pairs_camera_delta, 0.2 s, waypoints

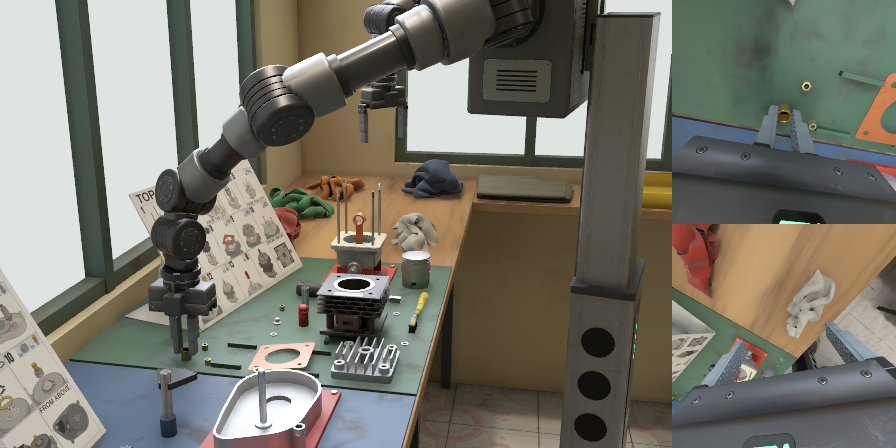R 122 -228 2014, 2 96 28, 82 -17 54, 110. L -271 221 1412, 1 96 27, 97 6 -23, 18. Base. Camera 1435, -1 -96 -28

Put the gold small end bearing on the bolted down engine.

R: position x=+0 y=+0 z=+0 | L: position x=+0 y=-2 z=+0 rotation rx=+0.5 ry=+0.1 rz=-0.3 grip=-2 | base forward=+0 left=+0 turn_left=+0.0
